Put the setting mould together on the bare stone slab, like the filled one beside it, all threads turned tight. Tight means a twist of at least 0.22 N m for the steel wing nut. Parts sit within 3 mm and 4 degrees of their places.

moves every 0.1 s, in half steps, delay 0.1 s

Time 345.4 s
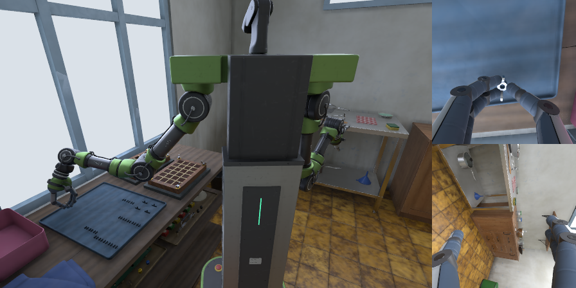C523 R685622555570528566520404519126t500425646i512574647m488574647e600641475 L324662464500600500434500425006t500512646i512488647m488489647e421621469

L555420652500548500500i500504499m500505497
L561448670501554498500
L562472678501556498500t500494498i500505499
L564488678501556498500m500505498
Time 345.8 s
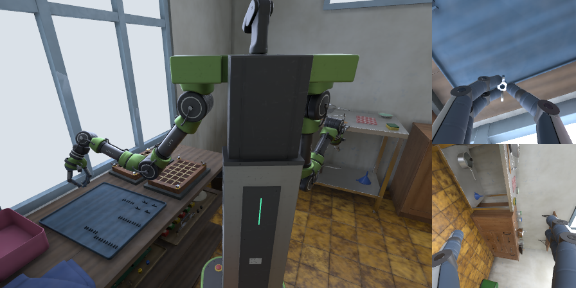C523 R686622555570528566520404519126t500425646i512574647m488574647e600641475 L333652491500600499415499447001t500509645i512490646m488492645e427625479

L564496678501556498500i500503499m500502500
L564498678501558498500t500498499i500502499m500501500
L555500652501550498500t500499502i500503501m500501502
L536498595t500499502m500502502
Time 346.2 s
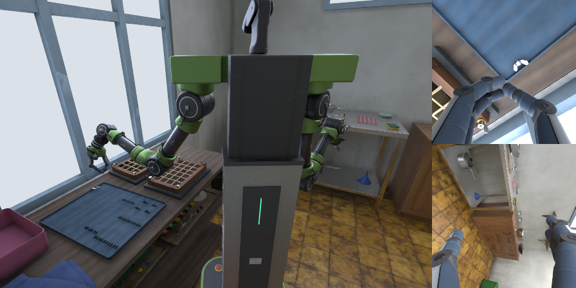C523 R686622555570528566520404519126t500425646i512574647m488574647e600641475 L343651520500600499403500477000t500506644i512494646m488494645e432626488

hold
Lt500498499i500502499m500502499
Lt500495498i500504498m500504498
L501498498
